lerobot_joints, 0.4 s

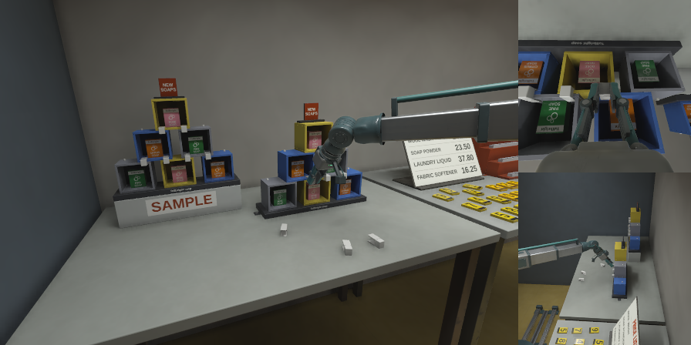R joints -37 84 164 165 -24 -53 42, 817 481 132, 61 5 -79, -7 100 1, 17. Torso joints 706. Base. Camera 75 904 400, 92 -27 -27, -30 -95 -4
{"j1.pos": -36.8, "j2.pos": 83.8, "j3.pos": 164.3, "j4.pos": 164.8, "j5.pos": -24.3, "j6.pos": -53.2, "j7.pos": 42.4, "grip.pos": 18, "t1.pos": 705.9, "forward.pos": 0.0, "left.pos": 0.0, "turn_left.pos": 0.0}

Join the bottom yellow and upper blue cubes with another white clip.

{"j1.pos": -38.8, "j2.pos": 83.9, "j3.pos": 177.1, "j4.pos": 177.6, "j5.pos": -31.4, "j6.pos": -59.8, "j7.pos": 57.2, "grip.pos": 10, "t1.pos": 705.8, "forward.pos": 0.0, "left.pos": 0.2, "turn_left.pos": 0.0}
